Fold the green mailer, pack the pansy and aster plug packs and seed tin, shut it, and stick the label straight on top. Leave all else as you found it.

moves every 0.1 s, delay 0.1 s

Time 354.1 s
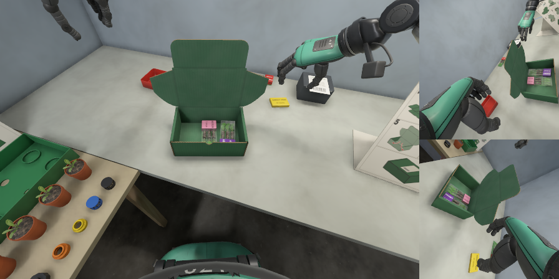C554 R563572362512595528408500540062t515508624i523586625m506586625r490541566l478540559e614543267 L431532357508599508428512431056t515489624i521417625m504417625r488417621l472414609e397546281 E497546

R528500554 L493476519502498499500
R521501543 L495482514
R510501522 L497491507501499499500
hold
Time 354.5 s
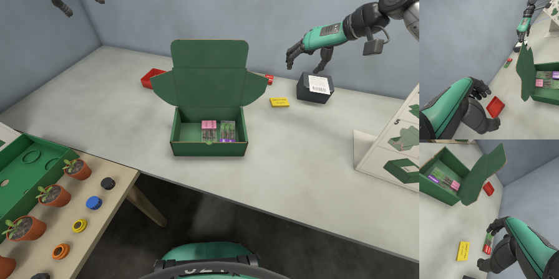C554 R571573378511595528408499540062t515508624i523586625m506586625r490541566l478540559e606545278 L429525363510599510430514430056t515489624i521417625m504417625r488417621l472414609e400539284 E497546

hold
R499499499
hold
hold
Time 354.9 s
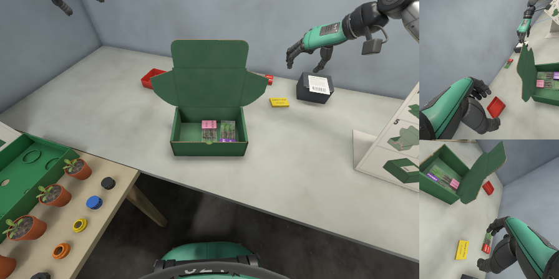C554 R571572378512595528408500540062t515508624i523586625m506586625r490541566l478540559e606545278 L429525363510599510430514430056t515489624i521417625m504417625r488417621l472414609e400540285 E497546

hold
R499500500
hold
hold
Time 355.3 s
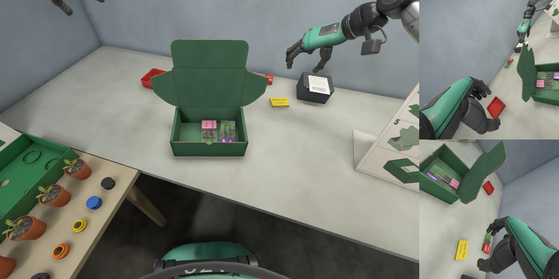C554 R571573378512595529408500540062t515508624i523586625m506586625r490541566l478540559e606545278 L429525363510599510430514430056t515489624i521417625m504417625r488417621l472414609e400540285 E497546

hold
R500502500 L500502500
R500508500e499513502 L500508501499500500500e502509503
R500517500e498527504 L500517501e502520506
R500527501499500500500e498536505 L500526502e501529507
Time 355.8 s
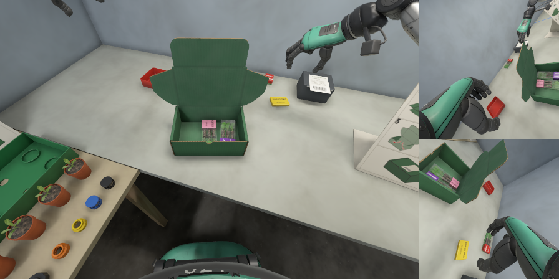C554 R571573377512595528408500540062t515508624i523586625m506586625r490541566l478540559e606547278 L430526362510599509430514430056t515489624i521417625m504417625r488417621l472414609e400541285 E497546

R500529502499500500500e498537504 L500529503e499532506
R500526501e499534504 L500526501e499530506
R500522499e500531504 L500522499e499527506
R500518499e501528503 L500519499e498524507
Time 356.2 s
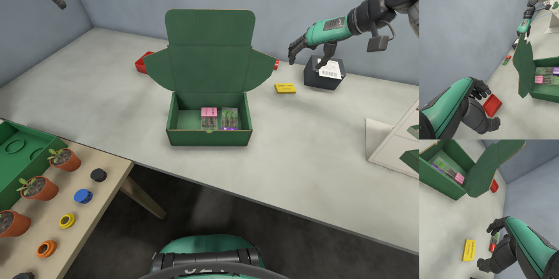C557 R571574373512595527408500540062t515508624i523586625m506586625r490541566l478540559e605550274 L430526358510599509430514430056t515489624i521417625m504417625r488417621l472414609e400542282 E497546

R500519499e502528504 L500519500e498524507
R500521500e502529504 L500521500e498526508
R500521500e502530504 L500520500e498526508
R500519500e501530505 L500519499e498526508
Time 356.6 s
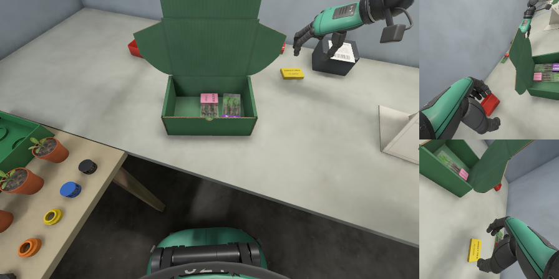C560 R571571368512595527408500540062t515508624i523586625m506586625r490541566l478540559e606551271 L430524353510599509430514430056t515489624i521417625m504417625r488417621l472414609e399542280 E497546

R500517499e501530505 L500517498e498525509
R500512499e501529506 L501512497e499522510
R500505499501500499500e500522505 L501505497e499514509
R500498499e499511503 L501498498501501500500
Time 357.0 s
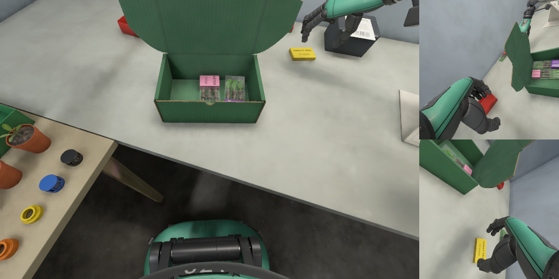C563 R572565362512595528408500540062t515508624i523586625m506586625r490541566l478540559e607551268 L430518348510599509430514430056t515489624i521417625m504417625r488417621l472414609e399540278 E497546

R500496499501500500500 L500496498
hold
R500502499
hold
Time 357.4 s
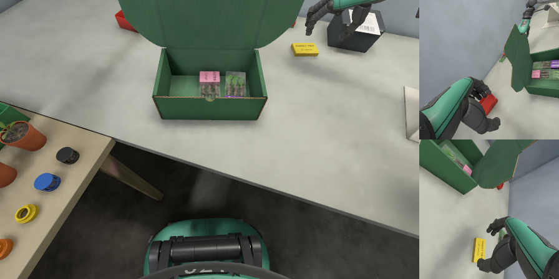C563 R572564363512595529408500540062t515508624i523586625m506586625r490541566l478540559e607551268 L430517347510599510429514431056t515489624i521417625m504417625r488417621l472414609e399539279 E497546

R501503505500496500500t500494500i500506500m500505500
R503505512500489500500t500489500i500511500m500511500
R504507519500484500500t500485500i500515500m500515500
R504508521499482499500t500487499i500509500m500513499
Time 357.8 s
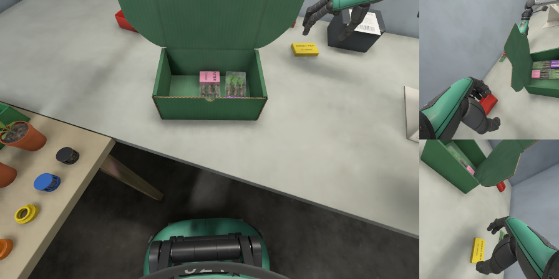C563 R573566367508595530404500528085t515497625i524597626m506596626r490541566l478540559e603551273 L430517347510599510429514431056t515489624i521417625m504417625r488417621l472414609e399539279 E497546

R504508521500482499500i500504500m500507500
R505507521500482499500i500503500m500503500
R504509518500484500500
R502512513500489500500
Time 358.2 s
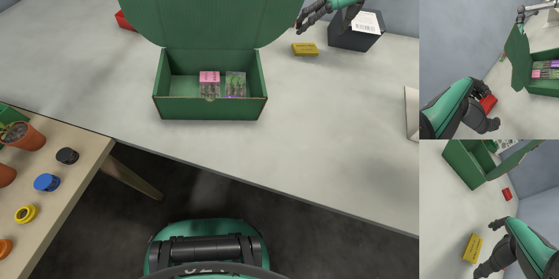C563 R574569375501595530400500503096t515490624i524603625m506604625r490541566l478540559e594544284 L430517347510599510429514431056t515489624i521417625m504417625r488417621l472414609e399539279 E497546

R501517507500494500500
R501518503
R501515501
R501508500
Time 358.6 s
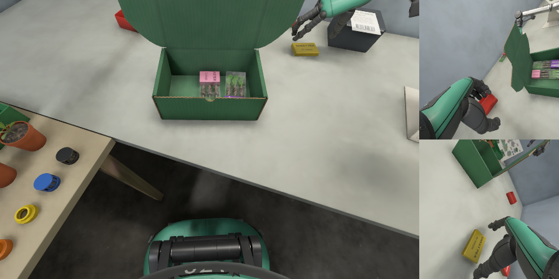C563 R574576377499595530400500497096t515490624i523602626m506604625r490541566l478540559e591544286 L430517347510599510429514431056t515489624i521417625m504417625r488417621l472414609e399539279 E497546

hold
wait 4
R500499499
hold
hold
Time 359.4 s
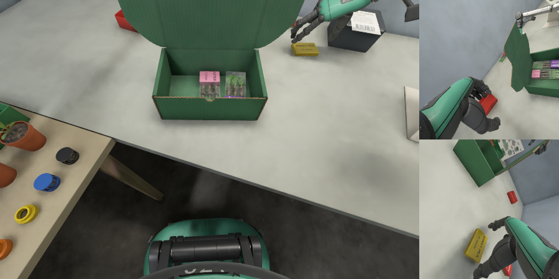C563 R574576377499595530400500498096t515490624i523602626m506604625r490541566l478540559e591545286 L430517347510599510429514431056t515489624i521417625m504417625r488417621l472414609e399539279 E497546

hold
R499508499500499500500
R499516499500498500500
R499521500
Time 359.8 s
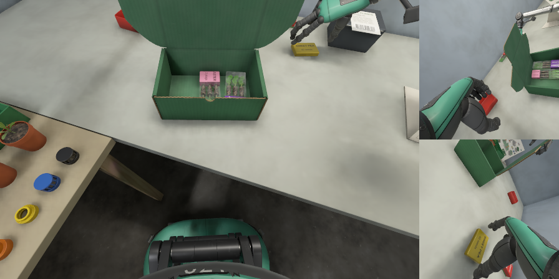C563 R574580376499595530400500496096t515490624i523602626m506604625r490541566l478540559e591546285 L430517347510599510429514431056t515489624i521417625m504417625r488417621l472414609e399539279 E497546

R499519501
R500513500
hold
hold
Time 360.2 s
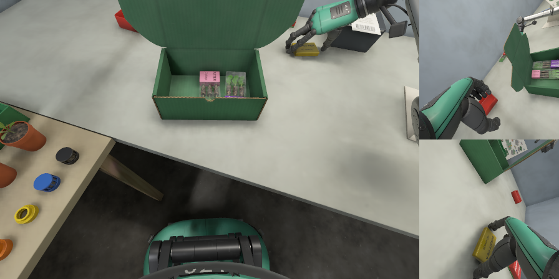C563 R574585376498595530400500496096t515490624i523602626m506604625r490541566l478540559e590548285 L430517347510599510429514431056t515489624i521417625m504417625r488417621l472414609e399539279 E497546

hold
Rt500505501i501500500m500498500
Rt500508501i500498500m500495500
Ri500498500
Rt500504500i500499499m500495500
Rt500504500m500495500
